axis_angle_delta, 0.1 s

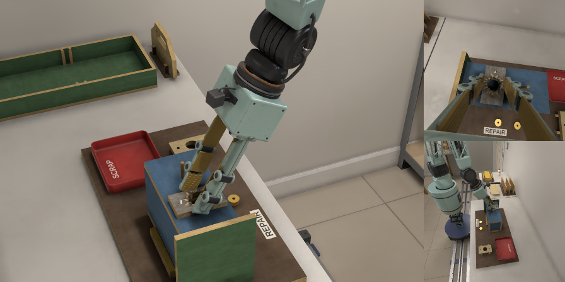R 500 -377 197, 47 0 -88, 0 -100 0, 54. Camera 834 547 1094, -29 -73 -62, -93 37 0

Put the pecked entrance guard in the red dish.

position: 0.0 0.0 1.3; rotation: 0.61 0.77 0.19 0.1; gripper: 4.4
